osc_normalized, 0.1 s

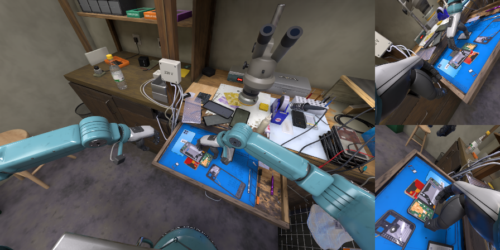R 503 -42 44, -3 -6 -100, 52 85 -6, 64, tips 15 7 124, 21 86 126, 4 87 126. L 457 202 131, 7 -5 -100, -80 60 -9, 26, tips 15 -26 124, 21 -67 125, 4 -67 125. Base. Camera 194 11 585, 65 9 -75, 14 -99 0

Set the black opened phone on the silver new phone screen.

[0.001, -0.011, -0.003, -0.001, 0.006, 0.101, -0.33, 0.000, 0.000, 0.000, 0.000, 0.000, 0.000, 0.000, 0.000, 0.000, 0.000, 0.000, 0.000, 0.000, 0.000, 0.000, 0.46, 0.000, 0.000, 0.000, 0.000, 0.000, 0.000, 0.000, 0.000, 0.000, 0.000, 0.000, 0.000]
